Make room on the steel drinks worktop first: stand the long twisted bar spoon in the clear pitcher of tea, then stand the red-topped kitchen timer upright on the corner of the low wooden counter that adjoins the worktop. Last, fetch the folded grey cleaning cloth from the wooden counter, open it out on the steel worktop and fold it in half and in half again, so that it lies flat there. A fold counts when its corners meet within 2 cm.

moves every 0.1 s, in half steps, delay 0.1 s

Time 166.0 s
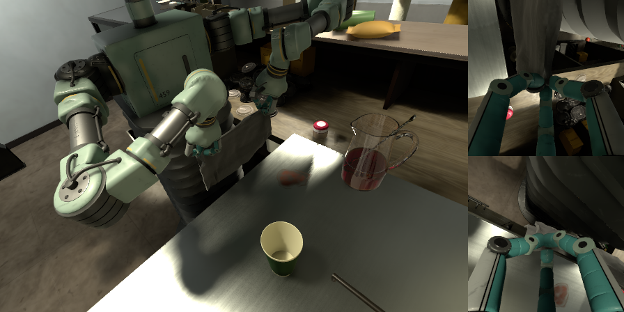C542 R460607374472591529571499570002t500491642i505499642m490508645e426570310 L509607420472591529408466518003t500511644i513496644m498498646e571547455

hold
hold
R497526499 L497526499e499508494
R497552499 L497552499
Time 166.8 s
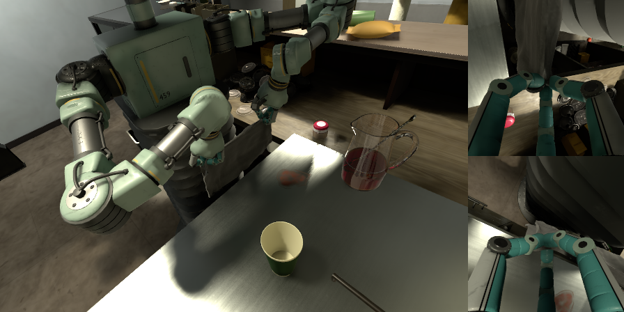C542 R460619373472591529571499570002t500491642i505499642m490508645e424577311 L510619419472591529408466518003t500511644i513496644m498498646e571553454

R538558459489500490500 L538558459490500492500
R545548449488500488500 L546548451488500488500
R550540445488500488500 L551540447487500486500
R553536441485500487500 L553536443486500484500
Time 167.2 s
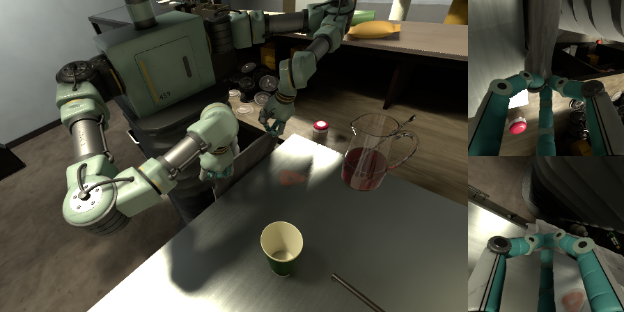C542 R467628366477594524571499570002t500491642i505499642m490508645e424578311 L517628411477594524406472520003t500511644i513496644m498498646e571556452

R554534439484500483500 L553534443484500483500
R555532438481498482500 L555532442481500482500
R556530440480498480500 L557530441481500482500
R556530440480500480500 L556528440481500482500
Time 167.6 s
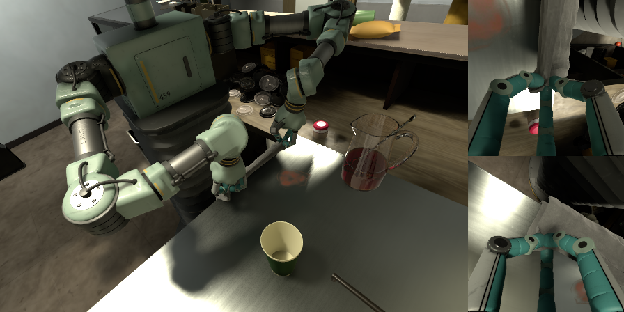C542 R477634356485598516571500571002t500491642i505499642m490508645e425576311 L526633402485598516404482522003t500511644i513496644m498498646e571557450

R556530440481500482500 L557528441484500483500
R554530440485500485500 L554528440484500483500
R554528440485500487500 L555528442486500484500
R553528441488500488500m529482476 L553528443487500486500
